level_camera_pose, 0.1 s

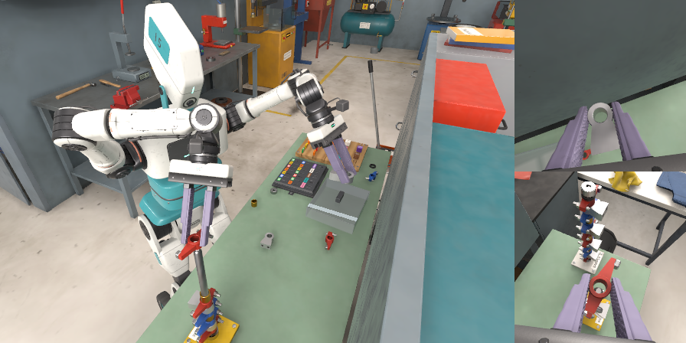R -136 497 449, -10 81 -58, -98 0 18, 31. L 261 515 706, 45 81 -37, -63 0 -78, 35. Base. Camera 917, 0 58 82, 100 0 0
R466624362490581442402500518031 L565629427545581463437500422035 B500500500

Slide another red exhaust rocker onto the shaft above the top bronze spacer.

R466625363490581442402500518000 L565629427545581463437500422000
